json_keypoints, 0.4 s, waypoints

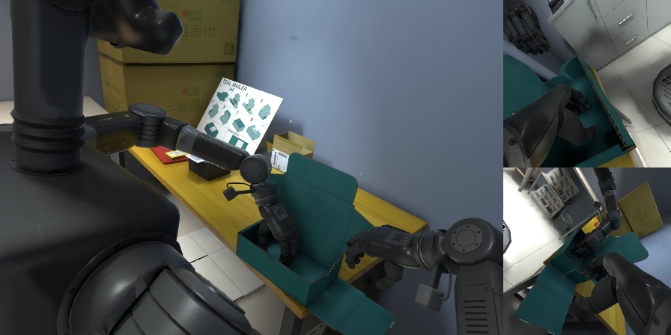R 479 -251 122, 27 18 -94, 2 98 19, 44, tips 15 17 124, 21 76 125, 4 76 125, -12 77 121, -28 79 110. L 479 -32 18, 0 3 -100, 4 100 3, 35, tips 15 -22 124, 21 -72 125, 4 -72 126, -13 -72 122, -27 -74 109. Base. Camera -44 -362 549, 70 57 -43, 67 -74 10
{"right": {"points": [446.5, -272.7, 235.9, 478.7, -282.4, 116.4, 479.8, -219.8, 128.6], "thumb": [14.9, 17.4, 124.3], "index": [21.2, 76.5, 125.2], "middle": [3.9, 76.0, 125.3], "ring": [-12.3, 77.0, 121.3], "little": [-28.0, 78.9, 109.6]}, "left": {"points": [478.7, -35.2, 138.3, 480.1, -3.9, 19.2, 478.0, -59.2, 17.5], "thumb": [15.0, -21.6, 124.2], "index": [20.8, -71.6, 125.4], "middle": [4.4, -72.5, 125.5], "ring": [-12.9, -72.4, 122.1], "little": [-27.2, -74.2, 109.4]}, "base": [0.0, 0.0, 0.000]}

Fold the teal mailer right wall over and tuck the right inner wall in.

{"right": {"points": [466.9, -314.3, 226.6, 470.6, -307.9, 102.5, 473.1, -246.9, 122.4], "thumb": [14.7, 16.6, 124.4], "index": [21.4, 76.2, 125.1], "middle": [4.0, 75.9, 124.9], "ring": [-11.9, 78.1, 121.4], "little": [-28.0, 79.1, 109.6]}, "left": {"points": [478.1, -35.4, 126.4, 479.7, 1.2, 8.1, 477.5, -59.8, 5.0], "thumb": [14.9, -20.9, 124.3], "index": [20.1, -84.0, 126.5], "middle": [4.5, -72.1, 126.0], "ring": [-12.9, -72.0, 122.1], "little": [-27.3, -74.4, 109.4]}, "base": [0.0, 0.1, 0.001]}
